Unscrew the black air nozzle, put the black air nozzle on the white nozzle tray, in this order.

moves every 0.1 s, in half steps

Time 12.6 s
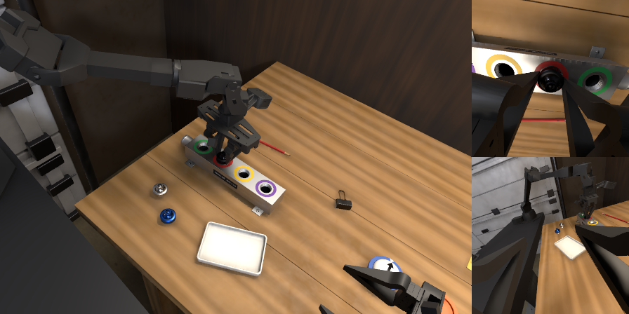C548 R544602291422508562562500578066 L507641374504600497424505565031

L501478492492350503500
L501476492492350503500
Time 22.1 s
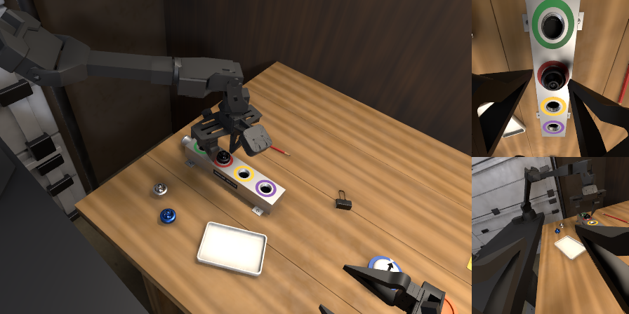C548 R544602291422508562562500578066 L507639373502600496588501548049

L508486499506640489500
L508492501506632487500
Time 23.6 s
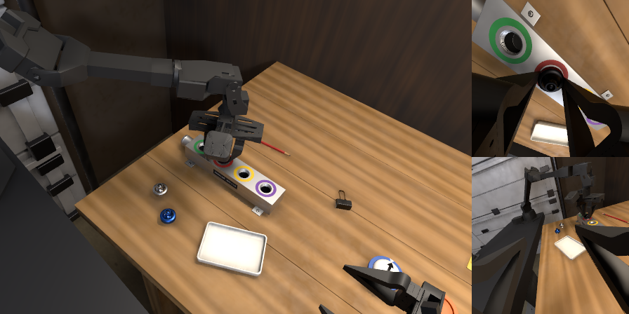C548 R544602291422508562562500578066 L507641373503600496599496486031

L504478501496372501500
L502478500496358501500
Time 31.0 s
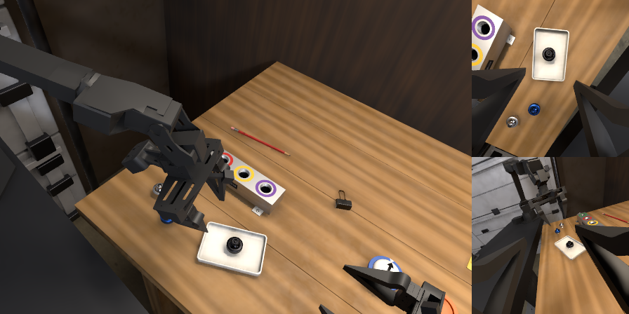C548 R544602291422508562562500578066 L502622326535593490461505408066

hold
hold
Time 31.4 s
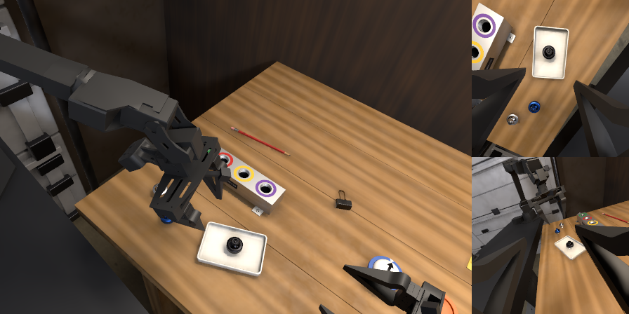C548 R544602291422508562562500578066 L501622326535593490461505408066

hold
hold
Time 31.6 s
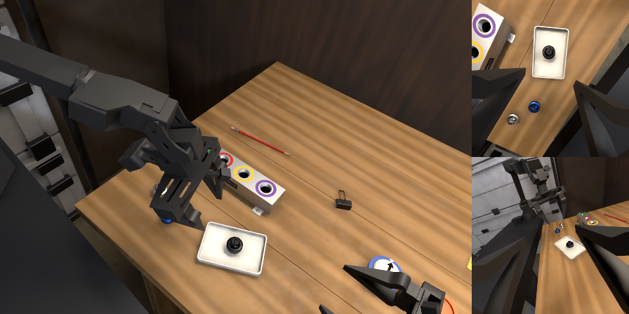C548 R544602291422508562562500578066 L501622326535593490461505408066

hold
hold
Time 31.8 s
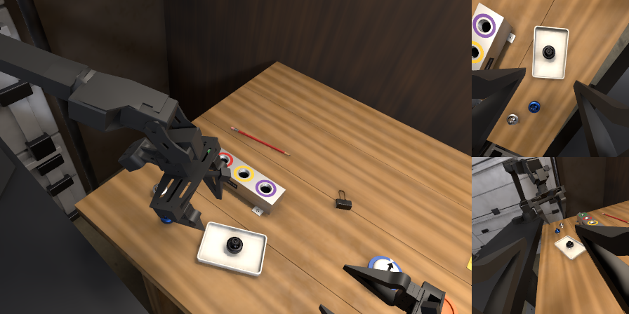C548 R544602291422508562562500578066 L501622326535593490461505408066

done
